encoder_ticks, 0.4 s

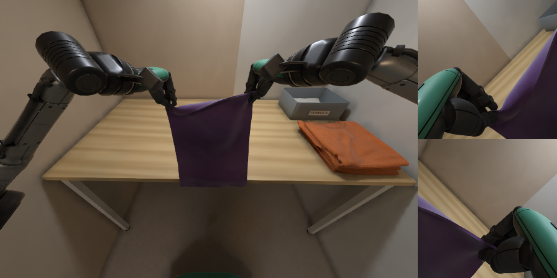R joints 90 61 -62 128 55 -67 50, 513 -117 334, 39 13 -91, 86 30 41, 0, tips 15 44 124, 23 52 126, 3 49 126, -12 46 122, -27 48 109. L joints 59 44 -31 129 45 -82 36, 510 111 317, 37 -13 -92, -86 33 -40, 0, tips 15 -39 125, 22 -55 127, 3 -49 127, -13 -47 122, -28 -49 109. Torso joints 246. Base. Head 0 34. Camera 142 0 505, 75 0 -66, 0 -100 0
3072,2740,1339,3503,2677,1284,2620,0,15,44,124,23,52,126,3,49,126,-12,46,122,-27,48,109,2721,2550,1697,3515,2555,1109,2453,0,15,-39,125,22,-55,127,3,-49,127,-13,-47,122,-28,-49,109,246,0,0,2048,2049,2439

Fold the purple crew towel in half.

3043,2712,1322,3441,2623,1336,2605,0,21,84,98,18,25,112,5,36,118,-12,47,122,-27,49,109,2708,2532,1678,3449,2515,1184,2419,0,22,-84,98,19,-26,112,6,-34,117,-13,-47,122,-28,-49,109,246,0,0,2048,2049,2439
